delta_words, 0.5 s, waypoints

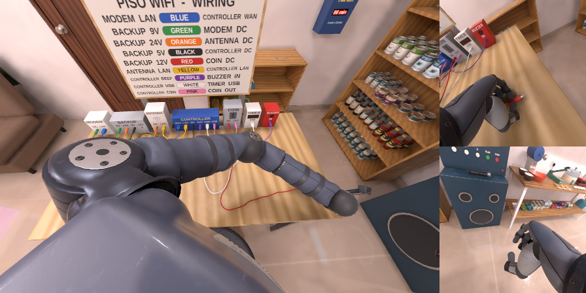R 578 461 -24, 18 94 29, 84 0 -54, 12, tips 17 28 106, 18 66 108, 7 43 74, -10 40 66, -22 39 60. L 374 624 227, 17 98 4, 21 0 -98, 0, tips 18 -35 105, 19 -56 107, 7 -44 67, -10 -40 59, -21 -40 53. Base. Head 39 54. Camera 618, 0 81 58, 100 0 0

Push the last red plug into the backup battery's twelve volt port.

R right 0 open 1t499500500i500501499m500500500r500500500l500500500 L left 9 up 31 away 6 ccw 4 close 1t501496498i501505498m500499496r499498497l500499499 B500500500
